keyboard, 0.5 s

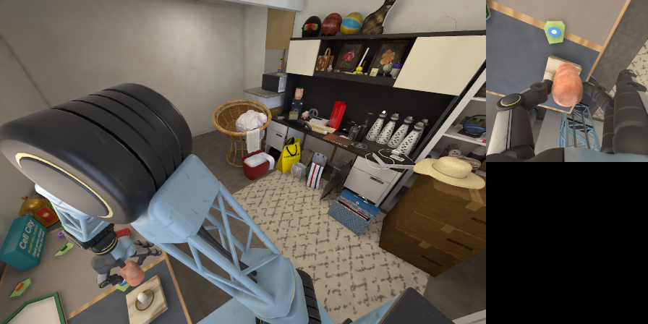R -436 698 265, -1 100 0, 58 0 81, 49, tips 0 -37 175, 30 102 174, 0 36 178, -30 101 174. Base. Camera 893, 0 58 81, 100 0 0

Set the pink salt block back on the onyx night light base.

> d28 f1 s46 x15 ring 0 -6 1
